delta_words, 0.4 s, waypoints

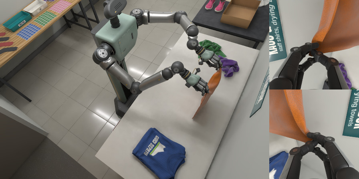R 309 993 571, 70 50 -51, 40 -87 -29, 0, tips 0 2 140, 23 -10 141, 0 12 149, -23 -11 141. L 433 998 761, 70 49 -51, -41 87 28, 0, tips 0 0 141, 23 3 142, 0 -17 151, -23 10 140. Base. Camera 2266, -12 84 53, 99 14 0

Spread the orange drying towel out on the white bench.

R right 6 up 26 near 6 tipnear 1 tipright 2t500511493i500500500m500482492r500500500 L right 10 up 24 tipnear 1 tipright 2t500486491i500499499m500524490r500500500 B500500500
